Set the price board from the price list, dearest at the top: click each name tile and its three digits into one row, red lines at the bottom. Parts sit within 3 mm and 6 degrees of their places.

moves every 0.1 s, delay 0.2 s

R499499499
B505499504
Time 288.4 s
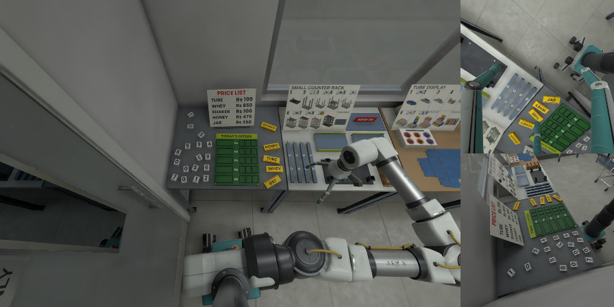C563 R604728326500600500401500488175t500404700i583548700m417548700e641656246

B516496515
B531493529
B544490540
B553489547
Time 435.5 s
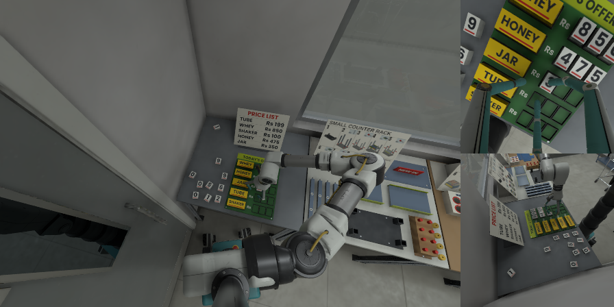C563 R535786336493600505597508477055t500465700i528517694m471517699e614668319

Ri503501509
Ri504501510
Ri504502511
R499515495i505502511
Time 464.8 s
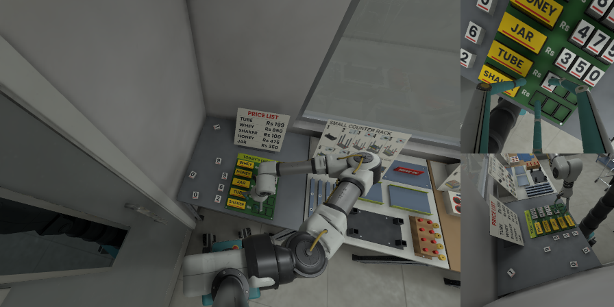C563 R528782321491600503597509476057t500466700i531519705m471518699e613668319

R455493540501498508500i499498495
R452496543502498508500
R451498544502498507500e472504522
R450498544502499507500i500500499e470504522
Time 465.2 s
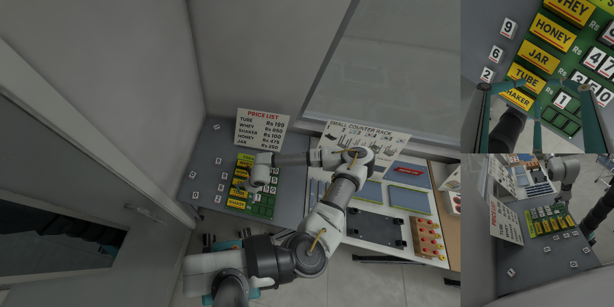C563 R515779333483599504596517478056t500466700i530517700m471518699e606668325

R450498544502499508500
R451499543502499508500
R453501541502498508500
R459505536502498506500
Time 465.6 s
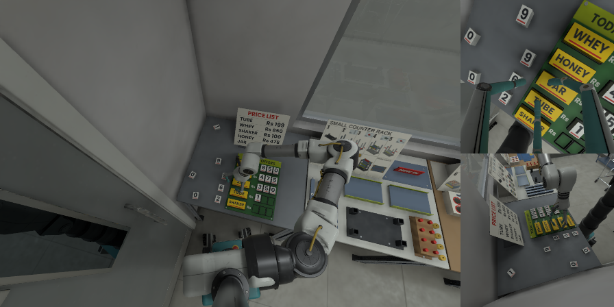C563 R500779347476597505595525480056t500466700i529517699m471518699e596670332

R466509529502499505500
R477512520501500504500
R486513511501500504500
R493511505
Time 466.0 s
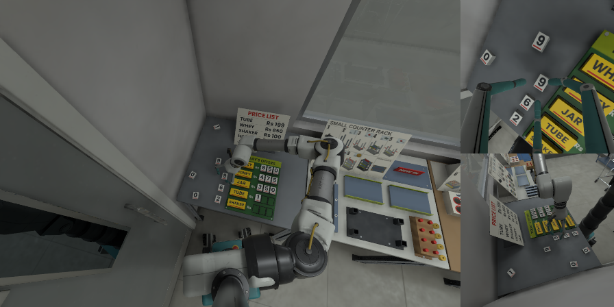C563 R488781357470595505593530481056t500466700i529517699m471518699e588674336

hold
R498504500
hold
hold
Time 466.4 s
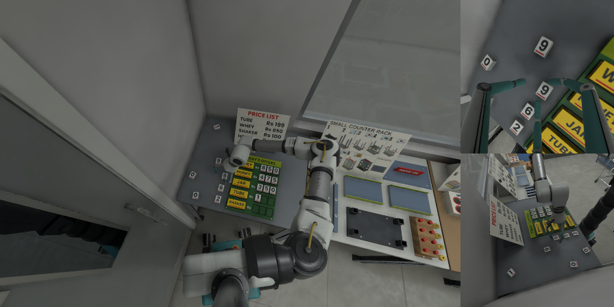C563 R486784359468595506593533482056t500466700i529517699m471518699e587677336

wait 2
R499503498
R499507497
R500510497
R499510497
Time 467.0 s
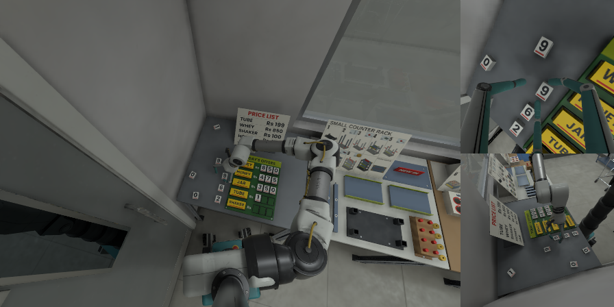C563 R486785359468594506593533482056t500466700i529517699m471518699e587677336

R499508498
R499505498t500503500i498499500m501498500
R500502499t500505500i496497500m503497500
R501500499t500505500
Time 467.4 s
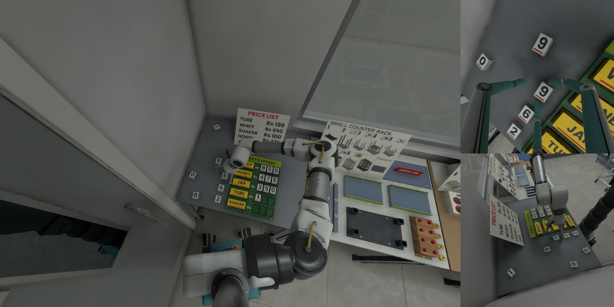C563 R486788358468594506593533482056t500466700i529517699m471518699e586679335

R501498499t500504500i496498500m504498500
R501496498t500505499i494497499m506497499
R500490498t500516495i480489493m520489494e501492501
R501483498t500499500i499500500m502500500e505488500
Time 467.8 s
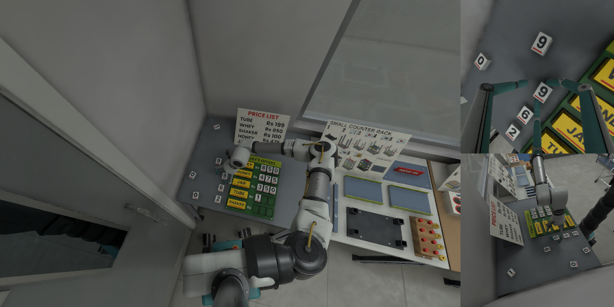C563 R487789358468594506593533482045t500472700i525514699m474515699e587679335

R506475495m501502501
R515470489500500499500t500491503i500505502m501505502
R529472480500501499500i499503501
R543479471m502501500
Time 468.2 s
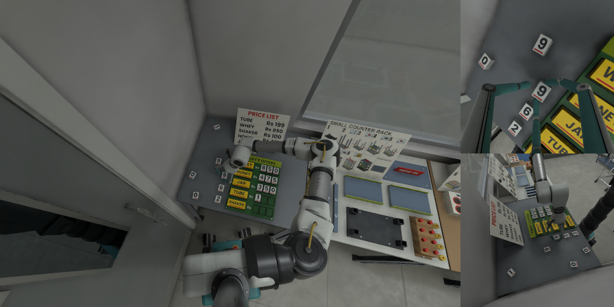C563 R488784358468594506593533482044t500473699i525514700m475514700e590674335

R553488465500501500500i498501500
R557494462500501500500i497500499m502499499
R558497461500501500500i497499499e555491455
R558498461500501500500m503499499
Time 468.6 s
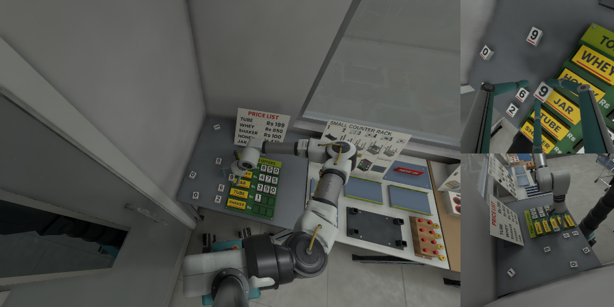C563 R501777350468595507593532481046t500472700i526516701m475515700e605670326

R558499461500502500500i497498499m503499499
R557499461
R556499461m503499499
R554500463499501499500
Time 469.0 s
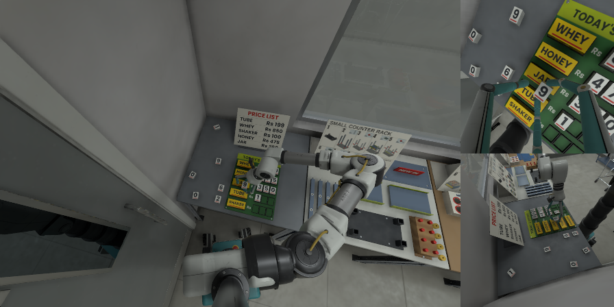C563 R520777338468594508592533479045t500472700i525515700m475515700e621668309

R548502467499501499500
R540504472i496499499m504499499
R528507480
R518509486
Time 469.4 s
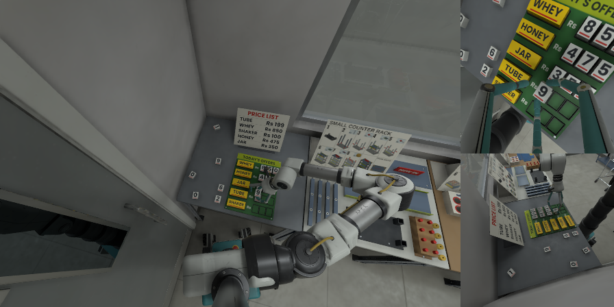C563 R536778328468595508592533478044t500472700i525514700m475514699e632667291

R509509492
R504507496i496499499
hold
R499501499
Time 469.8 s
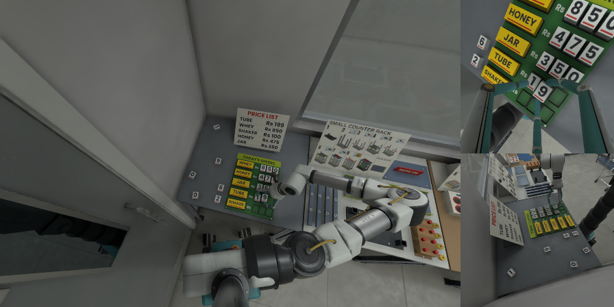C563 R542781323469595508592532478044t500472700i525514700m475514699e634667286

hold
Ri495499499m505499500
hold
hold
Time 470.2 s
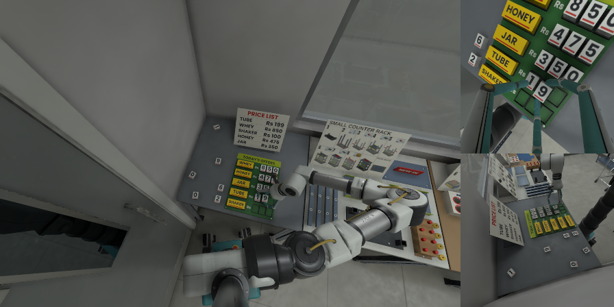C563 R543781323469595508592532478044t500472700i525514699m475514699e634667286

hold
R498501499
R497503499m505499499
R497506499
R498508499
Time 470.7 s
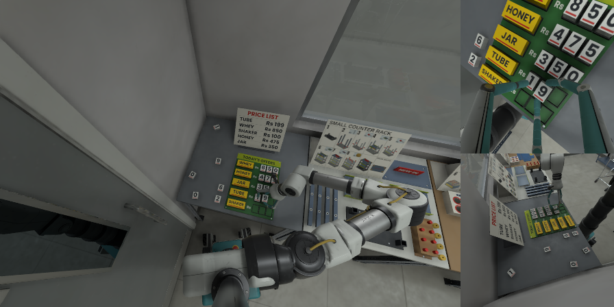C563 R543782323469595508592532478044t500472700i525514699m475514700e634667286

R498508499m506499498
R499508499t500498500i497501499m503500498
R499506499t500494500i501503499m499502499
R499504499t500494500i501504499m498503499
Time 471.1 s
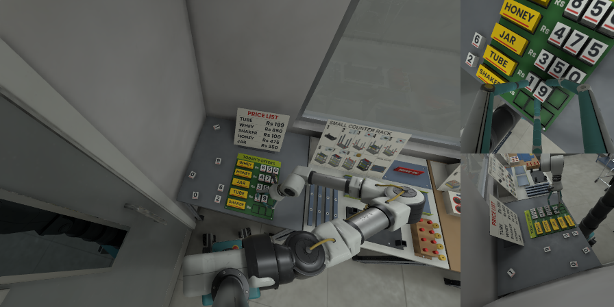C563 R542784323469595507592532478044t500472700i525514699m476514700e633668288

Ri502503500m498503500
R498498499i503502501m497502500
R497490499499500496500i503500501
R495484497498500492500e495495512
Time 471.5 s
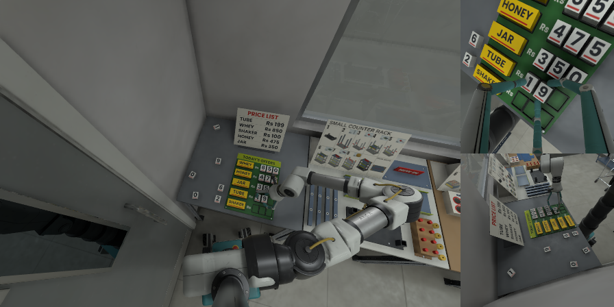C563 R542786324469595508592532478052t500466700i527518699m473517699e633669288

R491485490497500488500m499500501e489496524
R488491482497501486500i501500500m499500501e485498532
R488498480497500485500e479501539
R490503483498500486500
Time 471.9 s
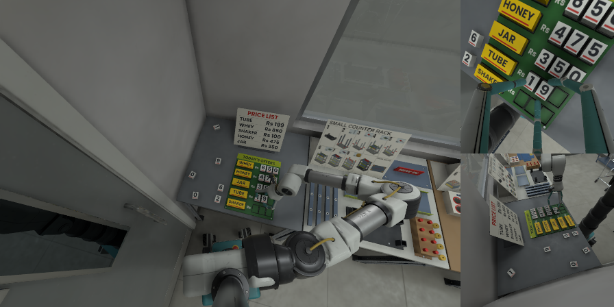C563 R541782322476597505594524477055t500466700i529517700m471518699e630668295

R493509490498500490500
R496515494
R498519497
R499522497
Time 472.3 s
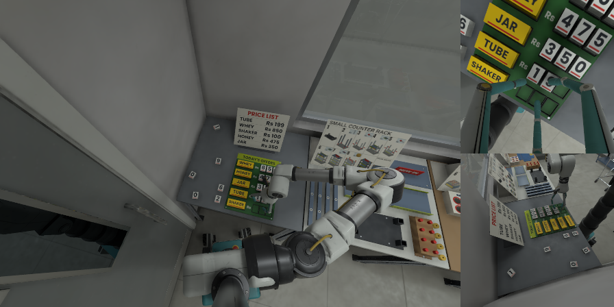C563 R540784317490599503597511476055t500466700i529517699m470518700e624669306

R500521497499500500500i503503504
Ri505505507
Ri507507509
Ri509509511
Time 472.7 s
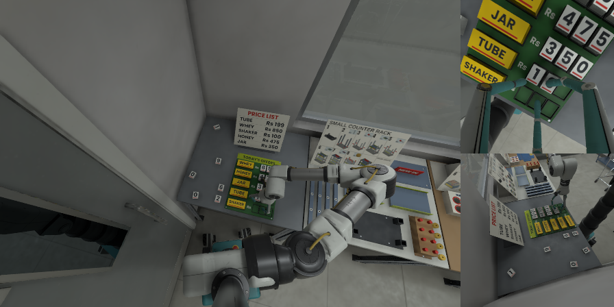C563 R540786319493600505597508476051t500466700i524512692m470518700e622671309

Ri511510511
Ri512512512
R499514496
R499506496
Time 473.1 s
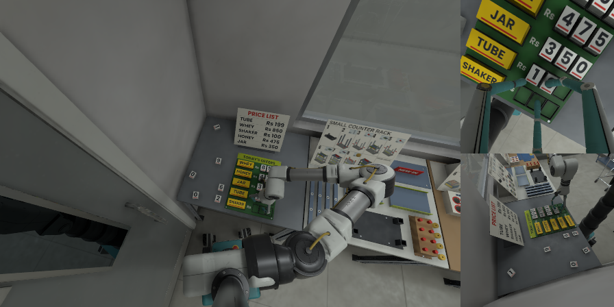C563 R540786319493600506597508477051t500466700i524512693m470518700e622671309

R499498497i511513511
R496490502496500503500i511513509
R490484510497500504500i511513506
R480484522498500504500i511512503e495491509
